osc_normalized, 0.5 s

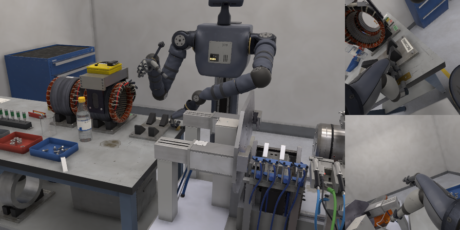R 528 -200 333, 59 73 -33, 80 -48 37, 96, tips 15 -12 123, 21 106 124, 4 106 125, -13 107 122, -28 104 102. L 353 -150 -4, 0 -3 -100, -1 100 -3, 6, tips 17 -32 106, 18 -62 108, 6 -44 74, -10 -40 66, -22 -39 60. Camera 1824 358 668, -88 -32 -36, -34 94 0

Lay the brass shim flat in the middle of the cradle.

[0.000, 0.000, 0.000, 0.000, 0.000, 0.000, -1.00, 0.000, 0.000, 0.000, 0.000, 0.000, 0.000, 0.000, 0.000, 0.000, 0.000, 0.000, 0.000, 0.000, 0.000, 0.000, -0.001, 0.003, -0.015, 0.000, 0.000, 0.000, 1.00, 0.000, -0.003, -0.009, 0.004, 0.018, -0.015, 0.000, 0.000, -0.021, 0.000, 0.001, -0.019, 0.003, 0.000, -0.008]
